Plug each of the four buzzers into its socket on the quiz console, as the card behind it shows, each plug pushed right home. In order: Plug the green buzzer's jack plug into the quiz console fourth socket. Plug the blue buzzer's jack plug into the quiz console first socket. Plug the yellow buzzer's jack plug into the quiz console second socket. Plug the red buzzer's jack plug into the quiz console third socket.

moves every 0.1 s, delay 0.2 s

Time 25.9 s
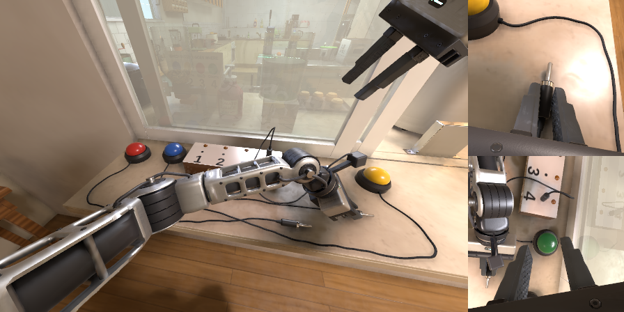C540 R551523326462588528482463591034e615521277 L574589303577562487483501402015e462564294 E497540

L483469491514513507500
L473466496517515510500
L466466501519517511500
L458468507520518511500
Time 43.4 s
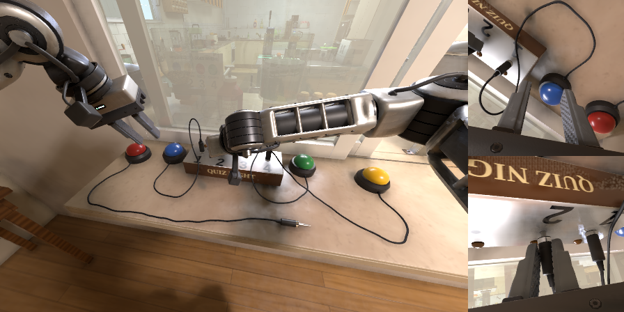C540 R489576348476570567406501466015e573526308 L448552330524592531405530486034e382531274 E497540

R500504500
R500498500
R500497500
hold
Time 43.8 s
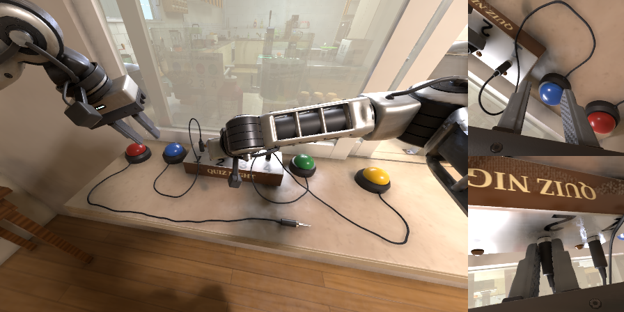C540 R489576348476571567406500466015e574525308 L448552330524592531405530486034e382531273 E497540

hold
hold
R500504500
R500511500
R500512500
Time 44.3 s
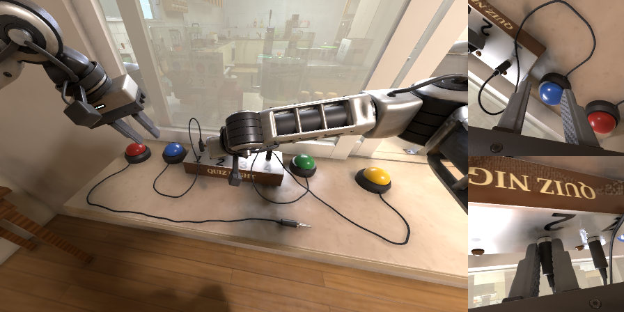C541 R489576347476572565406500466015e573525308 L448552330524592531405530486034e382531273 E497540

R500511500
R500507500
R500502500
R500501500
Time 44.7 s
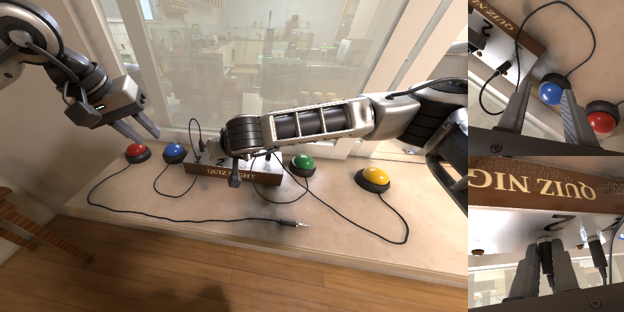C540 R489576348476570567406500466015e573526308 L448552330524592531405530486034e382531274 E497540

hold
hold
hold
R500501500499500499519
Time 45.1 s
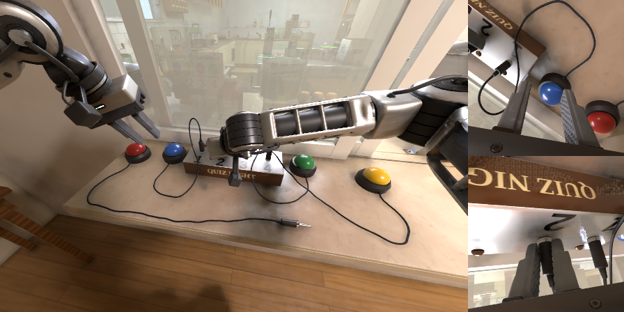C540 R489576348476571566406500466015e574525308 L448552330524592531405530486034e382531273 E497540

hold
hold
hold
R500498499 L501501500
R502492497 L507502498498497498500
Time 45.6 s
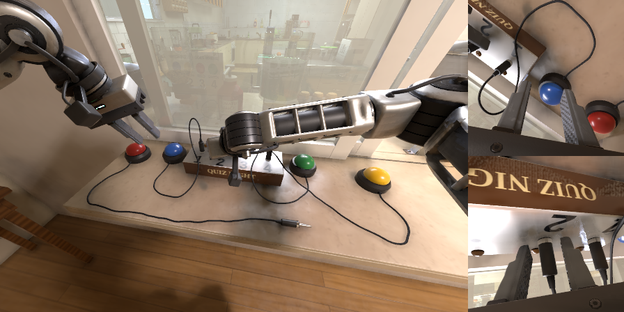C540 R489576347477572565406500466034e573525308 L448552330524592531405530486034e382531273 E497540

R505484492e508486496 L515504494495494496500
R511471485499499501500e515479492 L529506489490490494500
R517460480496499501500e522476488 L541508485486486491503
R525454478492498501500 L551509481484483489500
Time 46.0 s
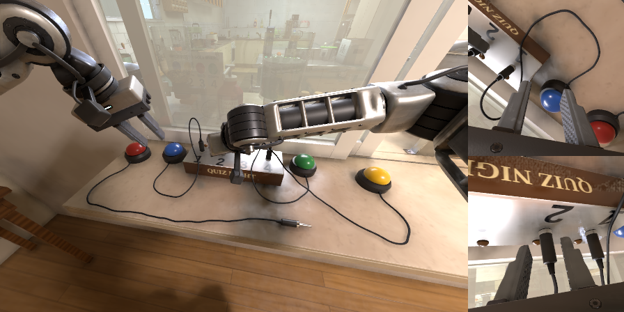C541 R492569344476572565406500466034e577520306 L454553328527593526409533476034e385531277 E497540

R530454476487496502500 L554511478483482489500
R535456477484494503500 L556511476483483489500
R539458478483494503500 L557511476483483489503e525505521
R542460480482494503500 L557512476483483489500
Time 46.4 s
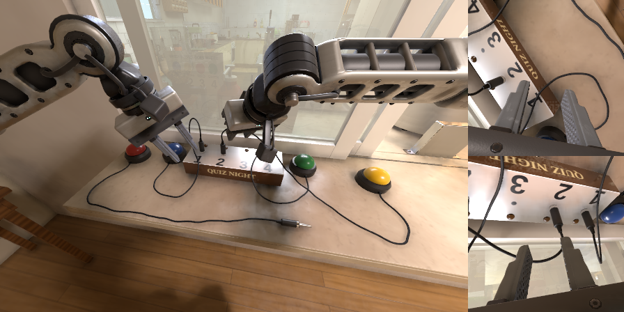C540 R504550334471581551408491461034e591512297 L477558319537592511424537446037e395533287 E497540

R545462481481493503500 L557513476483483489500
R545464483481493503500 L556515477482483489500
R542468485482494503500 L554517477481483489500
R532477488485495502500 L551520479481482488500
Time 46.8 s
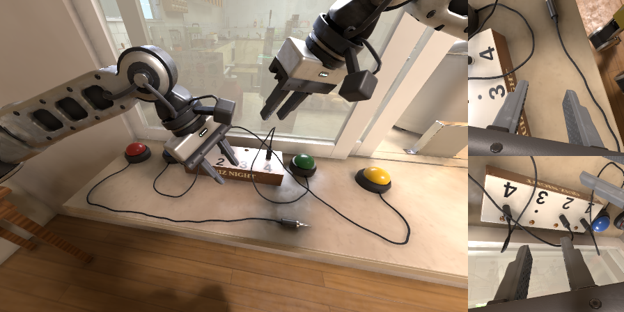C540 R522533326463589525413476457034e604511287 L501563308549587498446529421040e407538295 E497540

R522485492490497501500 L547522481481482488500
R511493497495498500500 L540523485482484489500
L533524489484486491500
L523520494488489494500
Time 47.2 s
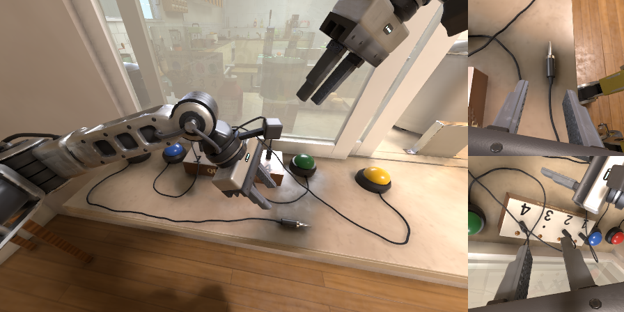C540 R532526323460591510416468457034e607511284 L521572300564576489471511405040e417549298 E497540

L513514497493493496500
L505507499
L501503499499499499500
hold
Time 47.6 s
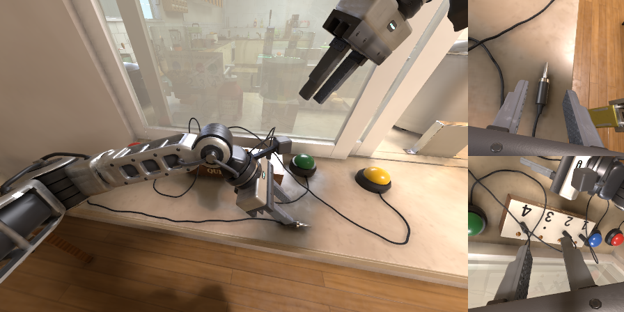C540 R532526323460591509416468457034e607511284 L528578298570571488483500402040e420556297 E497540

hold
L502504500501500500487
L505510500
L509517499
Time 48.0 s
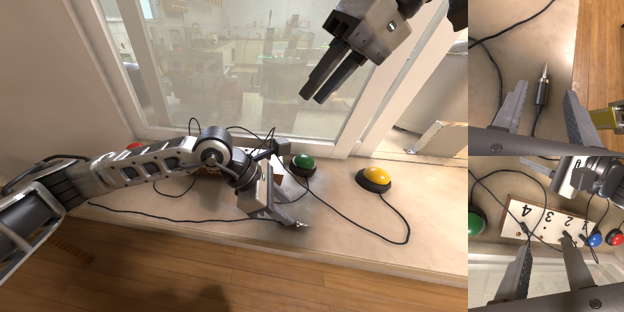C540 R532526323460591509416468457034e607511284 L529579298570570488483500401040e420556297 E497540

L511520499500499500500
L509520499
L506516499
L503511500
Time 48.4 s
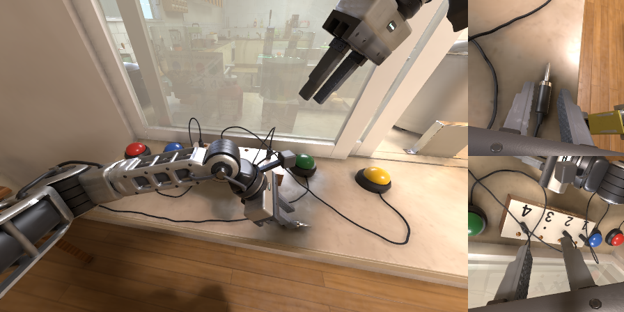C540 R532526323460591509416468457034e607511284 L533587297570570489484500401027e423560296 E497540

L501505500
L500502500
hold
hold
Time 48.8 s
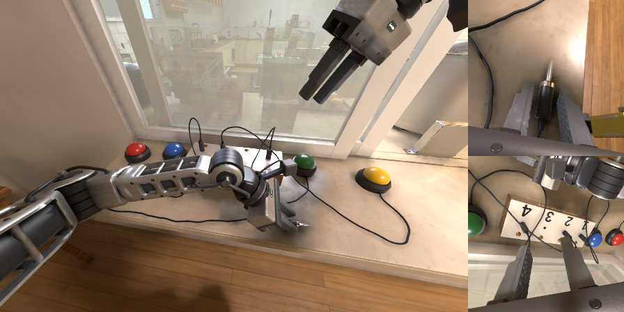C540 R532526323460591509416468457034e607511284 L533590297570570489484500401027e424562296 E497540

L500500500500500501473
hold
hold
hold
hold
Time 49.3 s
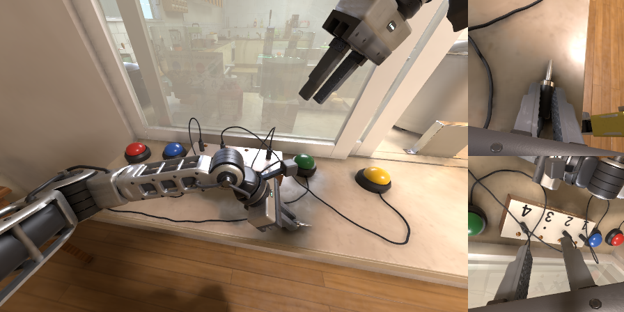C540 R532526323460591509416468457034e607511284 L533590297570571489484500401014e424562296 E497540

hold
L497494501503502501500
L493488503506505502500
L489480506511510504500
L485474509515514507500
L483471512518517508500
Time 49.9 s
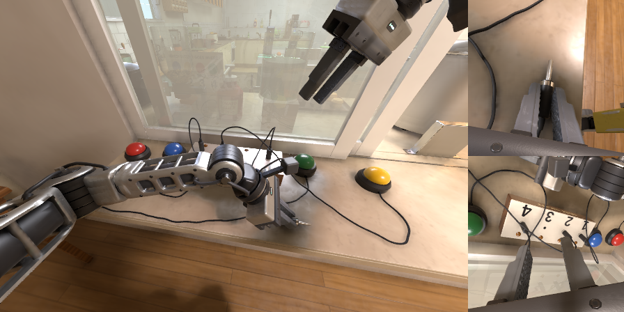C540 R532526323460591509416468457034e607512284 L531587298568573490479506402014e423557298 E497540

L482472514519518509500
L481473517520518509500
L481474519520518509500
L482476520520519509500
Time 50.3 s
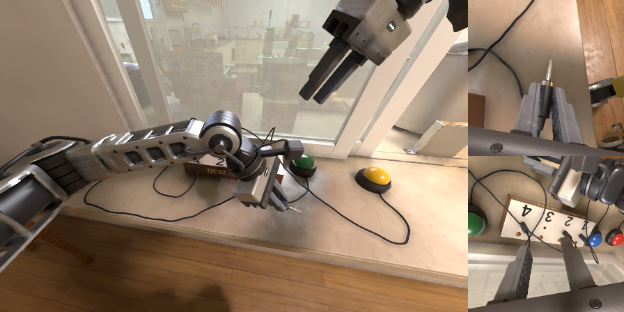C540 R532526323460591509416468457034e607512284 L524575303557582495454527416014e422543301 E497540

L482478521520519509500
L482481522520518509500
L482483523520518509500
L483485523520518509500
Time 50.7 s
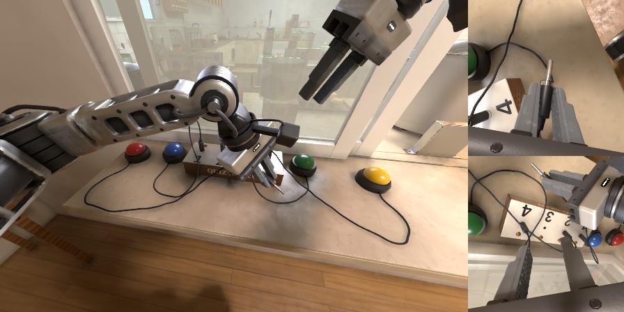C540 R532526323460591509416468457034e607512284 L516565312546589507429541442014e421532301 E497540

L484486523520518509500
L486489523520519509500
L487492522520519509500
L488495522520518509500
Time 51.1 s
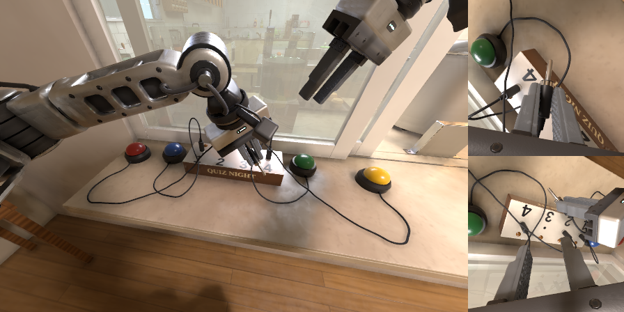C540 R532526323460591509416468457034e607512284 L509558322538590523413543477014e418526300 E497540

L490496521520518508500
L493499520520518508500
L494502519520519509500
L497505517520519509500
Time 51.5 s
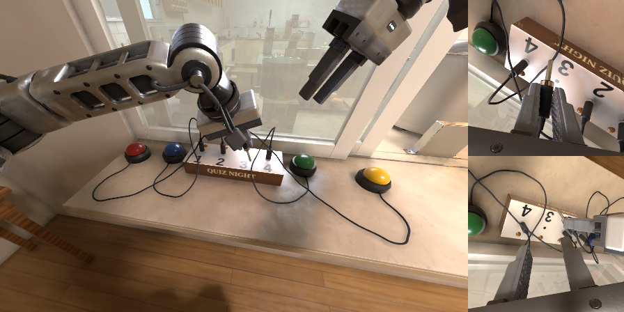C540 R532526323460591509416468457034e607512284 L504556331535585539406533513014e415524299 E497540

L499508516520518508500
L502512515518516508500
L504513514516514507500
L505512511511510505500
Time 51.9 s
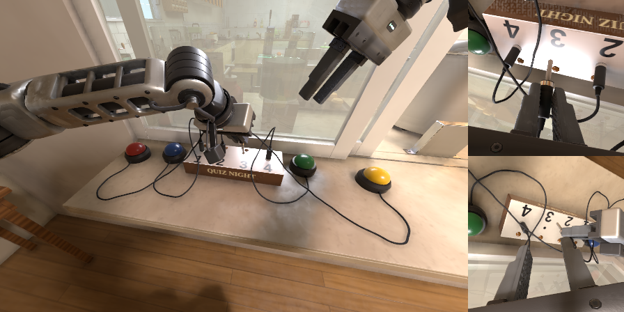C540 R532526323460591509416468457034e607512284 L503559338538576553412512545014e412526298 E497540

L504510507506506502500
L502506504
hold
L500500500500500500500
